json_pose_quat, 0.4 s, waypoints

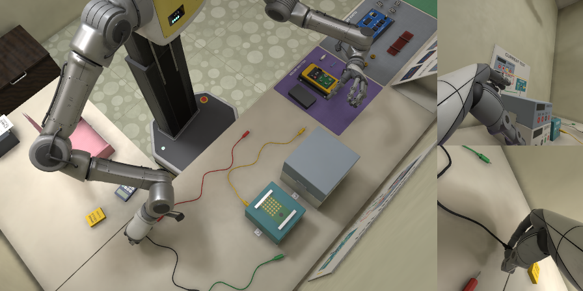R 325 -616 35, -40 -4 -92, 4 -100 3, 0, tips 18 41 122, 19 63 123, 7 49 67, -11 46 60. L 651 155 167, -10 -95 -31, -68 29 -67, 104, tips 9 10 133, 25 -112 135, 6 -113 135, -11 -113 131. Camera 758 -590 1234, -30 30 -91, 81 59 -7
{"right": {"position": [0.325, -0.616, 0.035], "rotation": [0.019, 0.979, 0.015, -0.203], "gripper": 0.000, "thumb": [0.018, 0.041, 0.122], "index": [0.019, 0.063, 0.123], "middle": [0.007, 0.049, 0.067], "ring": [-0.011, 0.046, 0.060]}, "left": {"position": [0.651, 0.155, 0.167], "rotation": [0.254, 0.270, -0.761, 0.532], "gripper": 0.104, "thumb": [0.009, 0.010, 0.133], "index": [0.025, -0.112, 0.135], "middle": [0.006, -0.113, 0.135], "ring": [-0.011, -0.113, 0.131]}}

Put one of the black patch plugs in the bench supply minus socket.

{"right": {"position": [0.359, -0.531, 0.053], "rotation": [0.059, 0.951, 0.228, -0.199], "gripper": 0.001, "thumb": [0.021, 0.064, 0.111], "index": [0.023, 0.043, 0.112], "middle": [0.007, 0.048, 0.068]}, "left": {"position": [0.652, 0.156, 0.166], "rotation": [0.255, 0.272, -0.759, 0.533], "middle": [0.007, -0.113, 0.135]}}
